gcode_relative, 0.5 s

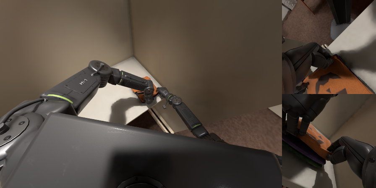R 508 -66 64, 37 34 -86, 64 58 50, 2, tips 9 36 102, 18 49 106, 5 53 107, -11 43 103, -23 44 91. L 421 30 64, 38 33 -86, 64 58 50, 0, tips 17 -39 102, 17 -51 107, 3 -47 106, -11 -42 103, -23 -43 92. Base. Camera 116 10 770, 44 8 -89, 17 -99 0

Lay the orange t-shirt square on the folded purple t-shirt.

T1 G91 G1 X0.0 Y0.0 Z0.0 A0.0 B0.0 C0.0 S17.1
T1 M100 (thumb) -4.4 -43.9 22.2
T1 M100 (index) 0.9 27.5 10.0
T1 M100 (middle) -0.6 15.4 4.6
T1 M100 (ring) 0.1 11.5 0.1
T1 M100 (little) -0.3 10.3 0.0
T2 G91 G1 X0.0 Y0.0 Z0.0 A0.0 B0.0 C0.0 S17.2
T2 M100 (thumb) -6.7 45.6 22.4
T2 M100 (index) 1.3 -27.8 10.8
T2 M100 (middle) -0.6 -16.4 6.2
T2 M100 (ring) -0.3 -11.2 -0.2
T2 M100 (little) -0.8 -12.5 0.0
